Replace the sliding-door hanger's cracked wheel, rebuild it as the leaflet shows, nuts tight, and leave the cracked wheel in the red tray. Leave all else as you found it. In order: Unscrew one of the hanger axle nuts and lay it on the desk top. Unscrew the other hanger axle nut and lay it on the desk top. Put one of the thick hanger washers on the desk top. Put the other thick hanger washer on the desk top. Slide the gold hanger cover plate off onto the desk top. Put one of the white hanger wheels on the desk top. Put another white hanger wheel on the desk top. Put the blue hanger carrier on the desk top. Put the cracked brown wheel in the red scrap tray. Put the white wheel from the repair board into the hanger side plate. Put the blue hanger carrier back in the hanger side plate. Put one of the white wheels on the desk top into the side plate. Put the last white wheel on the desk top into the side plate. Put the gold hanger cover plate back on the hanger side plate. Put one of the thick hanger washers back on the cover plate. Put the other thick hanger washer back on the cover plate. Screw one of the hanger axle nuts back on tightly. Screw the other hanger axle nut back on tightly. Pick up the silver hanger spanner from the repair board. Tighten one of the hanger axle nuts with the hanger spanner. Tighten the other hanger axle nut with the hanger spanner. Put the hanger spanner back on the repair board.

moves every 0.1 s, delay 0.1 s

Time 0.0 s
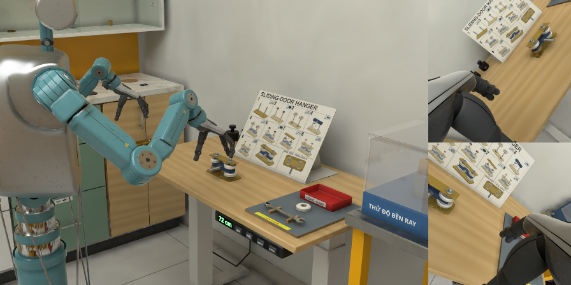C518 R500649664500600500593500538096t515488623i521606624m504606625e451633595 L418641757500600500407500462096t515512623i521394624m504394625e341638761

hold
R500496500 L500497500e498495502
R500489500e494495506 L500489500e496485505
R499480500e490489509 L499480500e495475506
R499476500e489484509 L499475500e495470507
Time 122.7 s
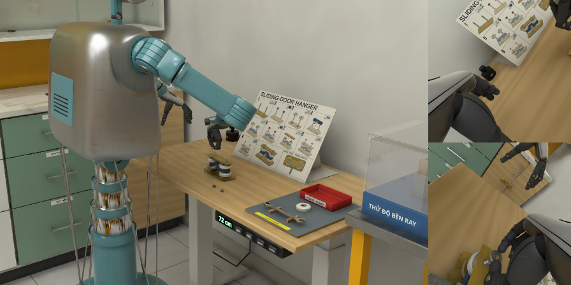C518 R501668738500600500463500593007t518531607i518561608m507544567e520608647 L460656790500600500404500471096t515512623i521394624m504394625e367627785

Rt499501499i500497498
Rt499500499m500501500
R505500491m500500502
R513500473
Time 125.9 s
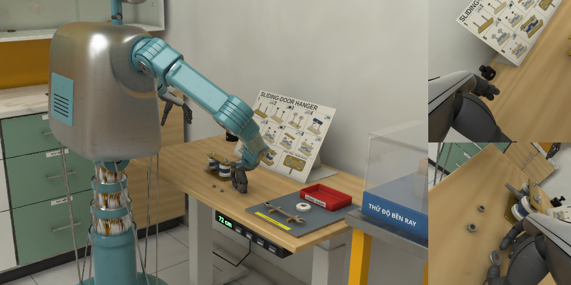C518 R523692691500600500463500593018t517523607i517569608m507544570e515602616 L460656790500600500404500471096t515512623i521394624m504394625e367627785

hold
R500492500m500500501
R500478500
R501467500m500500501
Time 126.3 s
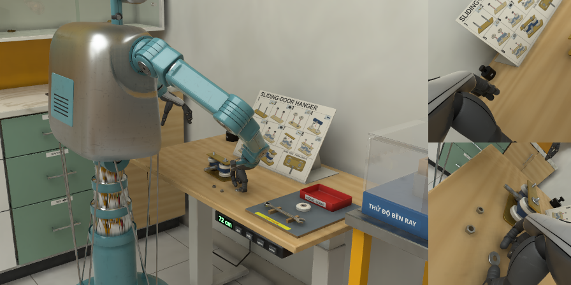C518 R523690691500600500463500593019t517523606i517571608m507544573e515601615 L460656790500600500404500471096t515512623i521394624m504394625e367627785

R500464500
R499464501
R498464504
R495471514
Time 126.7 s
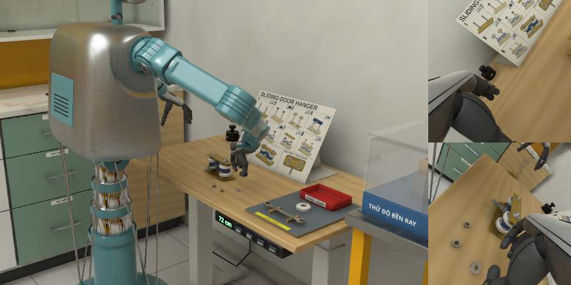C518 R523674691500600500463500593019t517523606i517571608m506544574e516593610 L460656790500600500404500471096t515512623i521394624m504394625e367627785

R490482529
R486492541
R484498545e510516532
R483500546e509516535
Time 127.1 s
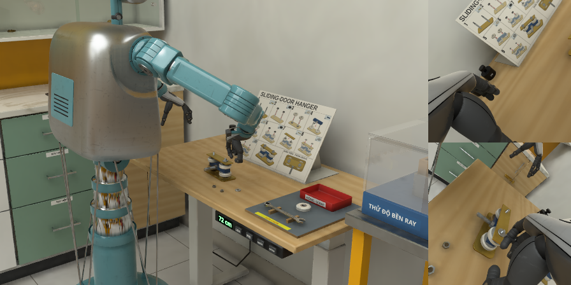C518 R518668704500600500463500593019t517523606i517571608m506544574e519594615 L460656790500600500404500471096t515512623i521394624m504394625e367627785

R483500546e507517537
R487500535
R493500517
hold
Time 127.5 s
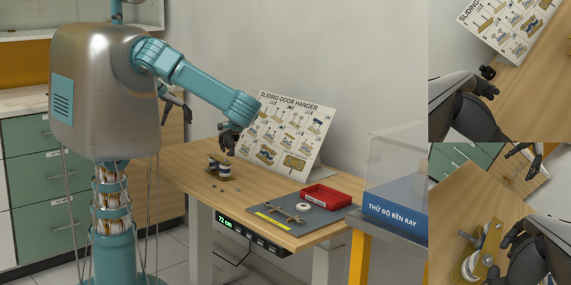C518 R512668720500600499463501593019t517523606i517571608m506544574e521600629 L460656790500600500404500471096t515512623i521394624m504394625e367627785

hold
hold
hold
R501510500
R501520501501499500500
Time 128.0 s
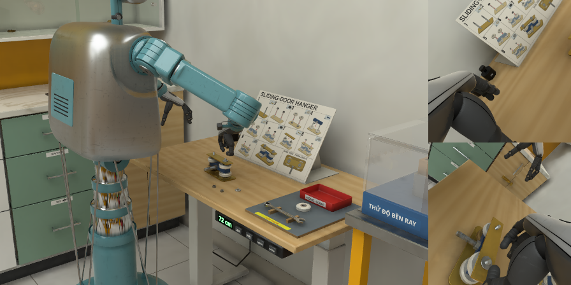C518 R511668720500600500463500593019t517523606i517571608m506544574e521601630 L460656790500600500404500471096t515512623i521394624m504394625e367627785

R500521501
R499515500
R500507500
hold
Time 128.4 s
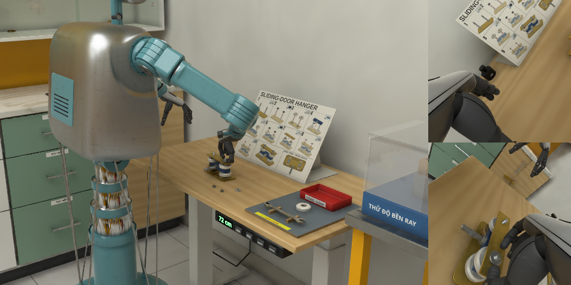C518 R512675721500600500463500593019t517523606i517571608m506544574e520604632 L460656790500600500404500471096t515512623i521394624m504394625e367627785

hold
Rt500505500i500495500
hold
hold
R500501500i500496501
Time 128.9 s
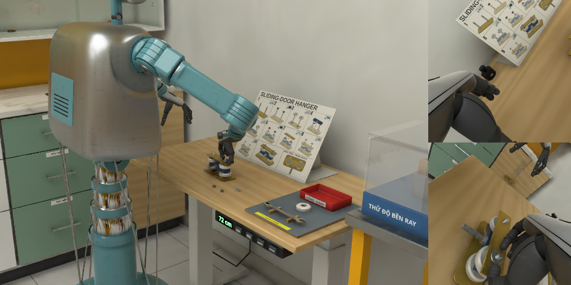C518 R512675721500600501463499593014t517526606i517567607m506544574e520604632 L460656790500600500404500471096t515512623i521394624m504394625e367627785

Rt500502500i500496501
Ri501496500
Rt501503500i501495500
Rt501503500i501495500
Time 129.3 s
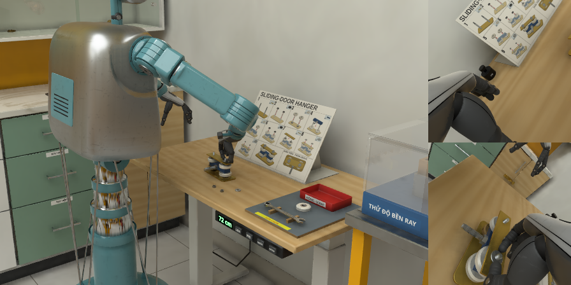C518 R512675721500600501463500593009t517529606i518563608m507544574e520604632 L460656790500600500404500471096t515512623i521394624m504394625e367627785

Rt500501500i499500500
Rt500501499i500499499m500500499
Rt500503498i500497498m500500497
hold
R500499500i501496499m500500497
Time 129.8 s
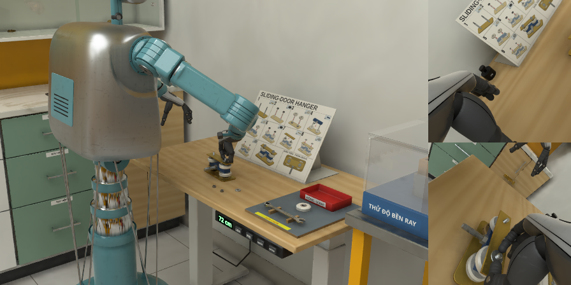C518 R512675721500600501463500593008t517530606i518562607m507544572e520604632 L460656790500600500404500471096t515512623i521394624m504394625e367627785

R500494500m500500497
R500486500t501503498i501495498m500500497
R500478500
R500481500m500500497
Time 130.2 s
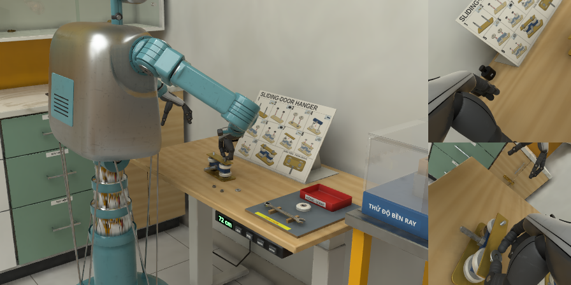C518 R512671721500600500463500593007t518531606i518562608m507544569e520603631 L460656790500600500404500471096t515512623i521394624m504394625e367627785

R500490500
hold
Rm500500497
Rt499501499i500496498
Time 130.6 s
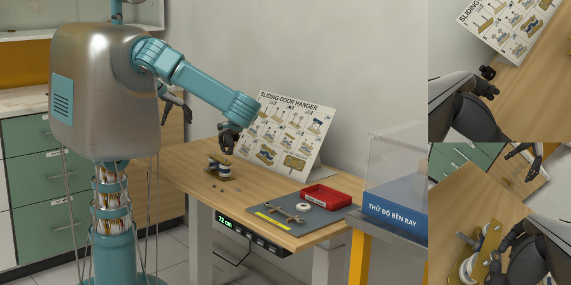C518 R512668721500600500463500593007t518531606i518562608m507544566e521601630 L460656790500600500404500471096t515512623i521394624m504394625e367627785

R501500490t499500499i500497499m500501499
R503500472m500500502
R504500457m500500503
R505501452
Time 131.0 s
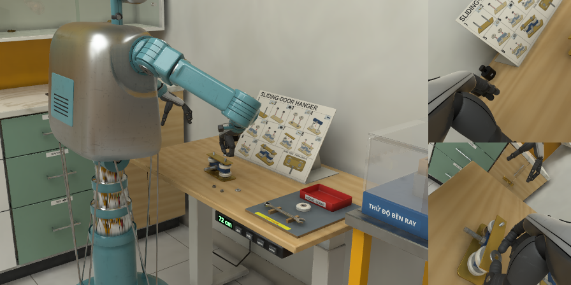C518 R513668713500600500463500593007t517530606i518561608m507544565e521599625 L460656790500600500404500471096t515512623i521394624m504394625e367627785

R505501453
R505501454
R504503454
R504509455
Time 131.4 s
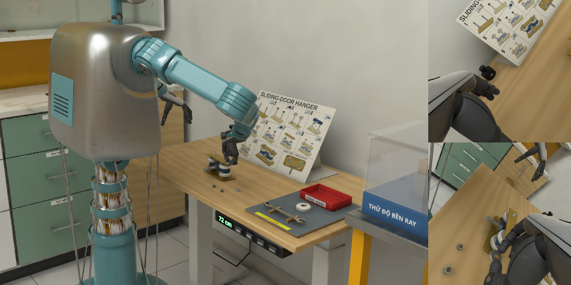C518 R515668693500600501463499593007t517530606i518561608m507544567e516591609 L460656790500600500404500471096t515512623i521394624m504394625e367627785

R503520465
R502534480
R501543492
R501544497e501523514
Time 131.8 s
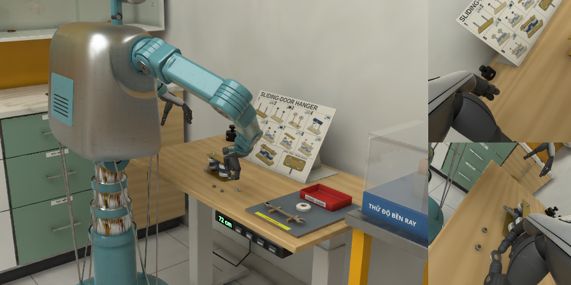C518 R516678680500600501463499593007t517530606i518561608m507544567e513588603 L460656790500600500404500471096t515512623i521394624m504394625e367627785

R500536499
R500523500t500502499i501496498
R500512500m500500499
Rt500501500i501497499
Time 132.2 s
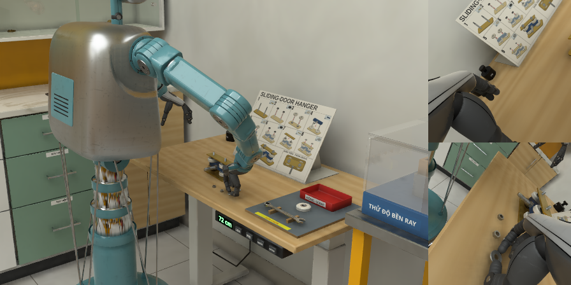C518 R516692680500600501462499593007t517530606i518561608m507544567e513596607 L460656790500600500404500471096t515512623i521394624m504394625e367627785

Rm499500500
R500500500t499501499m500500501
hold
Ri500499499
